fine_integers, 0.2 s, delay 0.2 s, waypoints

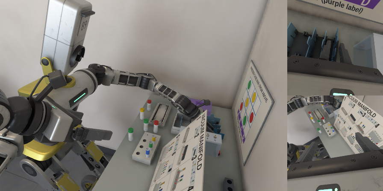R 334 -235 366, 35 72 -60, 92 -38 7, 110. L 671 260 46, 78 1 -63, 1 -100 0, 24. Base. Camera 561 -523 658, -27 82 -51, 94 33 3
33394,-23454,36612,-20276,-14113,-10768,11000,67121,26036,4617,-28326,-174,-13486,2447,0,0,0

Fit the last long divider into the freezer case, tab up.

33386,-23454,36590,-20275,-14113,-10766,11000,67094,26063,4691,-28328,-117,-13535,47,-17,1,0
